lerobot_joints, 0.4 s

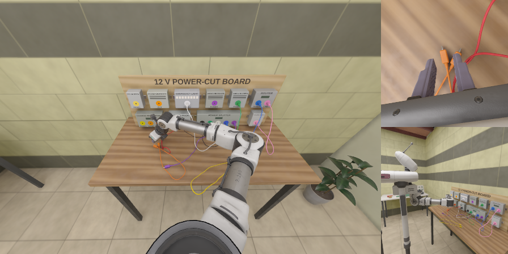R joints 35 87 -94 103 81 -56 10, 778 243 881, 26 44 -86, 87 -50 0, 27. Torso joints 636. Base. Camera 255 5 1436, 76 4 -65, 6 -100 0
{"j1.pos": 34.7, "j2.pos": 87.4, "j3.pos": -94.1, "j4.pos": 102.8, "j5.pos": 81.3, "j6.pos": -56.4, "j7.pos": 9.9, "grip.pos": 25, "t1.pos": 635.6, "forward.pos": 0.0, "left.pos": 0.0, "turn_left.pos": 0.0}

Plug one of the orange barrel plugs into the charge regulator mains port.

{"j1.pos": 32.9, "j2.pos": 86.9, "j3.pos": -96.1, "j4.pos": 102.3, "j5.pos": 74.0, "j6.pos": -56.4, "j7.pos": 23.6, "grip.pos": 18, "t1.pos": 640.2, "forward.pos": 0.2, "left.pos": 0.1, "turn_left.pos": 0.0}
